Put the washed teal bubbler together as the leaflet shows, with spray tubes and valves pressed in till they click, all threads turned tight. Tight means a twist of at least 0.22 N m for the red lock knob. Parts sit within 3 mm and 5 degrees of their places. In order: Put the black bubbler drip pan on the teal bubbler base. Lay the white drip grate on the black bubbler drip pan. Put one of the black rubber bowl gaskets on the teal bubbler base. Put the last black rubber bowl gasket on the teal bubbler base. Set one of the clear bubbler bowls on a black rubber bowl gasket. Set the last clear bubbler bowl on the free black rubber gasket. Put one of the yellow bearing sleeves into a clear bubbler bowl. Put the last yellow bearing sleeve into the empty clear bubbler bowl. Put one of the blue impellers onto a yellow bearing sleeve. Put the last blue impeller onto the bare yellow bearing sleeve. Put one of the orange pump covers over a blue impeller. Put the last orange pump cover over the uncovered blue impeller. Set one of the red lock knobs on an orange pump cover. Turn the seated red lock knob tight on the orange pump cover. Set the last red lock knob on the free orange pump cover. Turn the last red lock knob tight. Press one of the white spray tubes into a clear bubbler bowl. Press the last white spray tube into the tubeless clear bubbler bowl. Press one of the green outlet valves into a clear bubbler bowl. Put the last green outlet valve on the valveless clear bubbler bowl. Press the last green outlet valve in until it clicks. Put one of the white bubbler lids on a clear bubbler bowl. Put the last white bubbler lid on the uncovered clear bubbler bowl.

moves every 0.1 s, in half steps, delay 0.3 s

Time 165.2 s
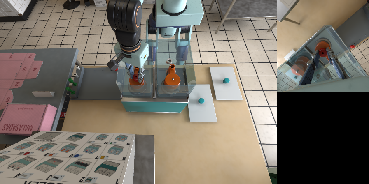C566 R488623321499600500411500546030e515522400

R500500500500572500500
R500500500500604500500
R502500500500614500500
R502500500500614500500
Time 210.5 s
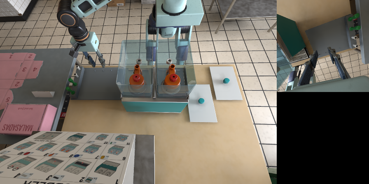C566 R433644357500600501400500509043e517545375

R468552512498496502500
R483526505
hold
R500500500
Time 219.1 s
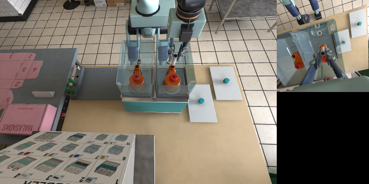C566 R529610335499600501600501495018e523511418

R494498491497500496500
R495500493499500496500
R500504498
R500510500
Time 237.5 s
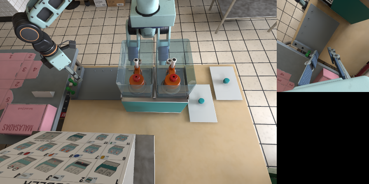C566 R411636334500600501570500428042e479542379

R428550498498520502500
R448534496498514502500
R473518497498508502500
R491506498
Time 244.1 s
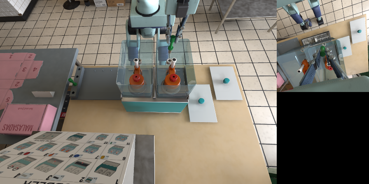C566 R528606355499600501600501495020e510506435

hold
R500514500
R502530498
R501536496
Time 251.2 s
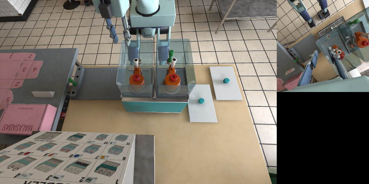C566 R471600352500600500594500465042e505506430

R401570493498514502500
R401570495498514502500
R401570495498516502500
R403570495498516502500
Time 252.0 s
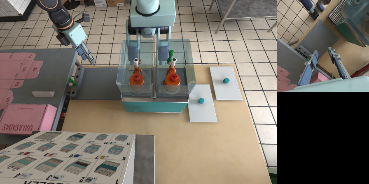C566 R426626351500600499583500444042e494521396

R403568493498514502500e426576464
R403568493498514502500e421578473
R407566494498514500500
R425554494498512500500
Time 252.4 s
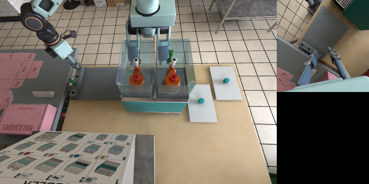C566 R405641350500600500576500435042e478536384

R446540496498510502500
R473520495
hold
hold
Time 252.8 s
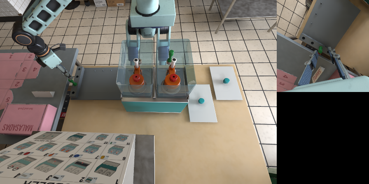C566 R385655349501600500569499428042e461553380

hold
R499522504
R498544509
R497554507502500500500
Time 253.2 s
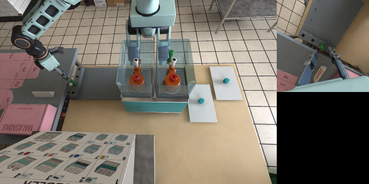C566 R382657348500600499567500426042e458556380

R498548500
R502538500
R500526500
hold
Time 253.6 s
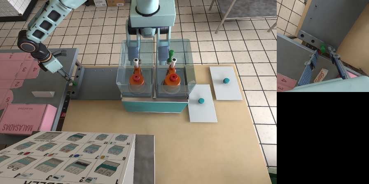C566 R381665350500600500567500426042e457559379

hold
hold
R500500500
R500500500500500500460
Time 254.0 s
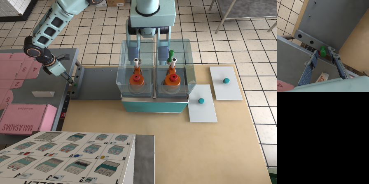C566 R381671350500600500567500426042e455563379

R500500500500500500460
R500500500500500500460
hold
hold
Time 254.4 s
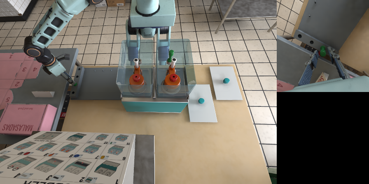C566 R381671350499600500567500426036e456563379

hold
hold
hold
R500482500
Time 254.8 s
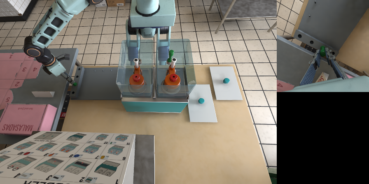C566 R381671350499600500567500426020e456563379

R502462500
R504450501
R506446501e519474502
R516438501500496500500
R533432502500492500500
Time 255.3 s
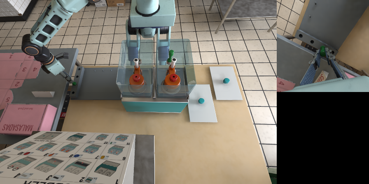C566 R381667350499600500567500426020e456560379

R558424505500488500500
R578424505502484500500
R589424505502482500500
R591426507502482498500
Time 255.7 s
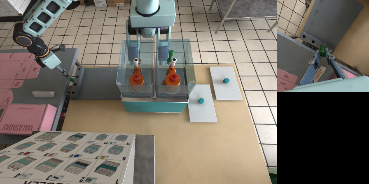C566 R385653350499600499569500428020e462551381

R591424507502482498500e572434535
R593424506502480498500e573438539
R591426505502480498500
R591424505502482498500
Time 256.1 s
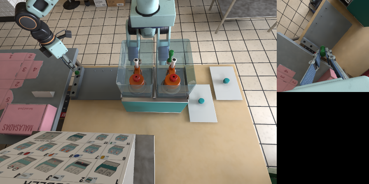C566 R403637351498600499578501437020e478534386

R593424506502482498500
R591426507502482498500
R589426505502480498500
R589424505502480498500
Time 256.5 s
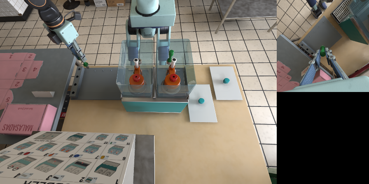C566 R423620352499600499586500449020e493520398

R591422507502482500500
R591422507502482500500
R593424506502480498500
R589428505502482498500
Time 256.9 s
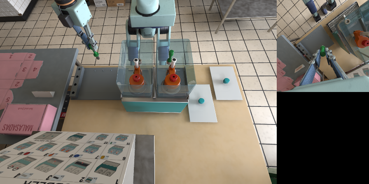C566 R443604353500600499593500462020e502510415

R586442503502482498500
R584462504502482498500
R580496505500484500500
R578526503500484500500
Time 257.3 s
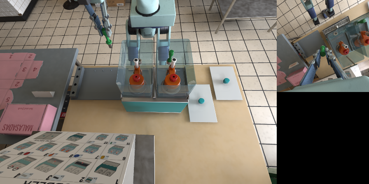C566 R462588355500600499597500475020e503506432

R568558503500486498500
R553580500500488498500
R535584501500492498500
R523572502
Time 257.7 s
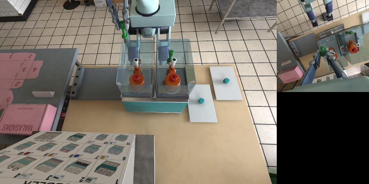C566 R480586356500600499599500488020e502505441

R514558499500498500500
R510546500500498500500
R506526501
hold
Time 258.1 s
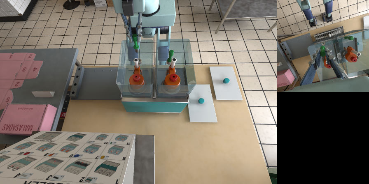C566 R489603356501600500600499494020e503505438

hold
hold
R498514498
R498530498
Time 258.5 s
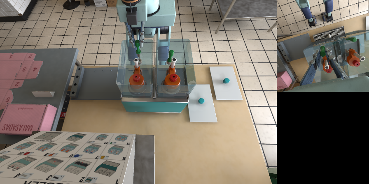C566 R490609356501600500600499495020e505505436

R498538500
R498536500
R498528500
R498522500
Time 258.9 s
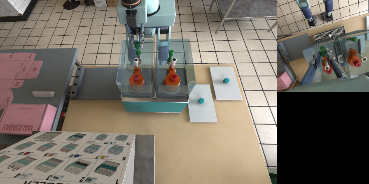C566 R490612356501600500600499495020e505505434

R500526500
R500534500
R500534500
R500526500
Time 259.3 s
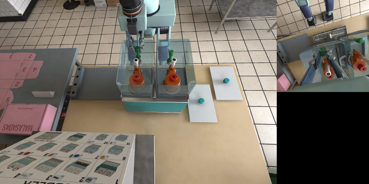C566 R490619356501600500600499495020e507506431

R500512500
hold
hold
R500506500500500500511
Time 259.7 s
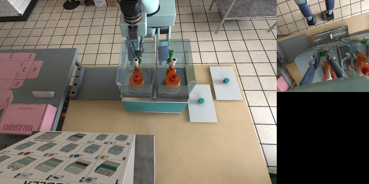C566 R490626356501600500600499495020e508507427

hold
hold
R500500500
R500490500
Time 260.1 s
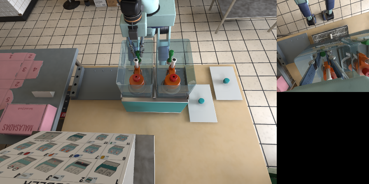C566 R490626356501600499600499495023e508507427

R500474500
R500462500500500502500
R500460502
R500470500500500502500
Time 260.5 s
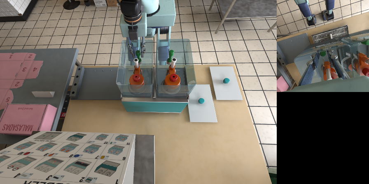C566 R490625356501600500600499495031e508507427

R500486500
hold
hold
hold
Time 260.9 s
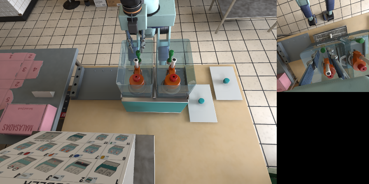C566 R490618356499600499600501495031e506506432

R498504500500500500469
R500508500
R500510500
R500512500
R499514496
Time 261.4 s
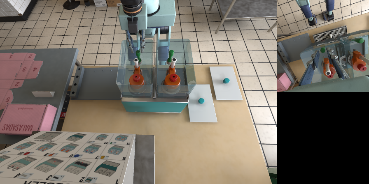C566 R490618356499600500600501495030e506506432

R499518494
R501526494e515504481
R500530490
R500536488
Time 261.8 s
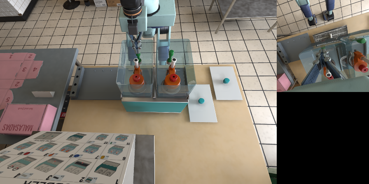C566 R490620356499600500600501495000e507506430

R500540488
R500542488
R500540488
R498504492502500500500
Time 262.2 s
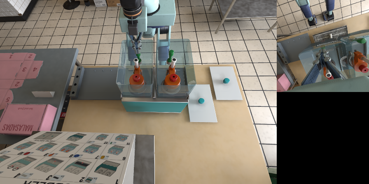C566 R490620356499600500600501495000e508506428

hold
R499506496
hold
hold
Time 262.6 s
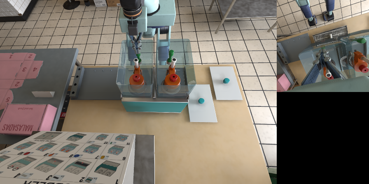C566 R489620355499600501600501495000e508507429

R500502502
R500502502
R500500502500500500500
R502496508
R502494512498500500500
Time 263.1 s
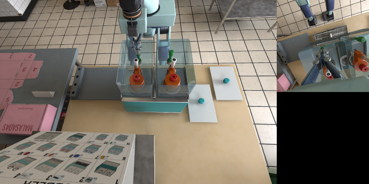C566 R489620355500600501600500495000e508506428

hold
hold
hold
R502476500500500500540
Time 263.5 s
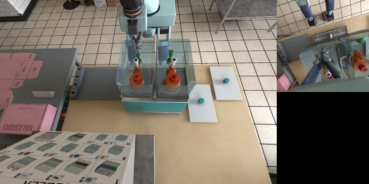C566 R490619356500600500600500495000e507506431

R508448498500498500540
R521426492500494500540
R535420483500490500540
R552438473500488500536
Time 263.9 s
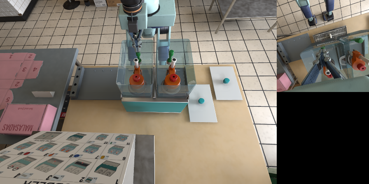C566 R490615356499600500600501495001e507506432

R567462466502482500500
R584486459502478500500
R599498452500476500500
R604502451500474500500
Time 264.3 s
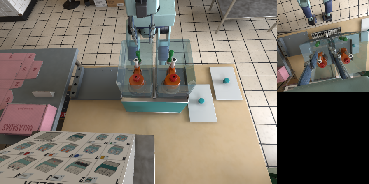C566 R497601353499600499600501502046e505505437

R608502448500472500500
R606502449500472498500
R608502448500472498500
R606502449498472498500
